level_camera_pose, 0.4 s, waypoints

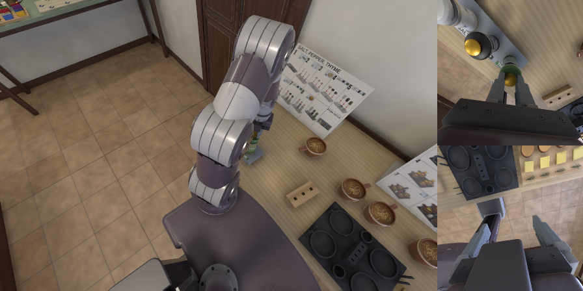R 435 518 -168, 1 100 -1, 57 -1 -82, 94. L 151 652 436, 0 100 1, 95 0 -31, 25. Base. Head 55 60. Camera 1692, 0 87 50, 100 0 0
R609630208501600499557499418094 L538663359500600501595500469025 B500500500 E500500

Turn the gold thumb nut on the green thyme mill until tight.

L538663359501600501595499469036 E499500
